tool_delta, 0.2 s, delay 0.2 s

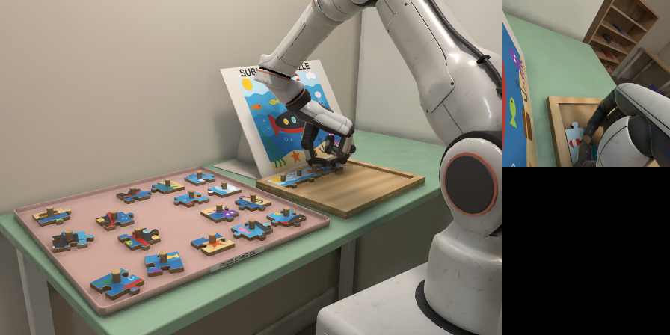R 200 357 1139, 5 100 8, 100 -6 5, 0, tips 25 50 154, 26 80 157, 9 64 89, -15 61 80, -31 59 72. Base. Camera 374, 0 30 95, 100 1 0

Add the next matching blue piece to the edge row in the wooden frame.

R500499497500500500506t500495500i500506500m500499500r500500501l501500500
